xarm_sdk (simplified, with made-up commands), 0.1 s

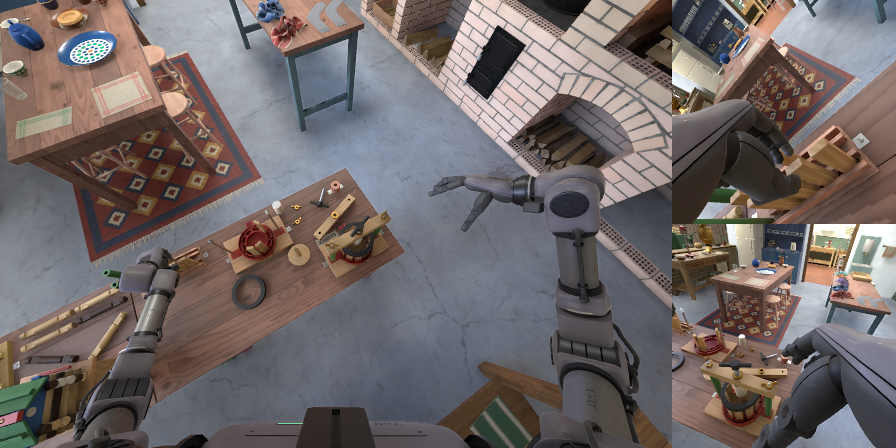R 461 -291 459, -25 42 -87, 86 52 0, 96, tips 15 -12 123, 26 105 124, 5 106 125, -16 106 122, -40 102 103. L 385 636 131, -8 15 -99, -86 -50 -1, 22, tips 15 -28 125, 22 -66 125, 5 -66 126, -11 -40 66, -27 -38 60. Base. Head 0 69. Camera 216 0 981, 36 0 -93, 0 -100 0
right.set_servo_cartesian([461.0, -291.4, 458.6, -179.8, -29.3, 120.9])
right.set_gripper_position(850)
right.move_thumb(15.1, -12.1, 123.1)
right.move_index(25.9, 105.4, 124.4)
right.move_middle(5.0, 106.3, 125.3)
right.move_ring(-16.1, 106.2, 121.7)
right.move_little(-39.7, 102.0, 103.2)
left.set_servo_cartesian([384.5, 636.3, 130.6, -179.7, 9.5, -59.8])
left.set_gripper_position(199)
left.move_thumb(15.3, -28.4, 124.7)
left.move_index(22.2, -66.1, 125.4)
left.move_middle(5.0, -65.6, 125.7)
left.move_ring(-11.3, -40.3, 65.7)
left.move_little(-27.1, -37.7, 59.6)
base.move(0.0, 0.0, 0.0)
head.move(0.1, 68.7)

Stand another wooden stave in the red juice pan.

right.set_servo_cartesian([460.9, -291.4, 458.5, -179.8, -29.3, 120.9])
right.move_thumb(15.0, -12.0, 123.1)
left.set_servo_cartesian([384.7, 636.7, 119.6, -179.6, 9.4, -59.8])
left.set_gripper_position(124)
left.move_thumb(15.3, -33.2, 124.7)
left.move_index(22.2, -61.2, 125.4)
left.move_middle(5.0, -59.7, 125.7)
left.move_ring(-11.5, -40.1, 65.5)
left.move_little(-27.4, -37.8, 58.9)
base.move(0.1, 0.1, 0.0)
